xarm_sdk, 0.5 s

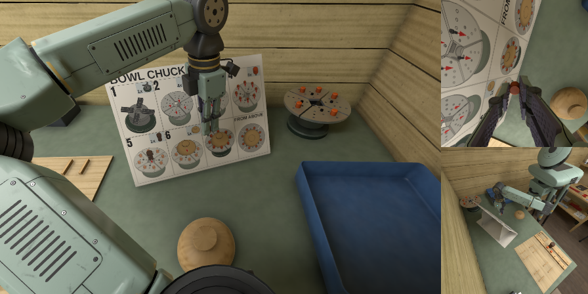R 641 17 1011, -1 1 -100, -85 -52 0, 16. Base. Head -2 45. Camera 238 -3 1330, 71 -2 -71, -3 -100 0
arm.set_servo_cartesian([640.9, 16.7, 1010.7, 179.8, 0.5, -58.3])
arm.set_gripper_position(111)
base.move(0.0, 0.0, 0.0)
head.move(-2.0, 45.0)

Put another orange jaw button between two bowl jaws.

arm.set_servo_cartesian([687.8, -125.8, 1012.7, 180.0, 0.0, -58.4])
arm.set_gripper_position(59)
head.move(-2.1, 45.0)
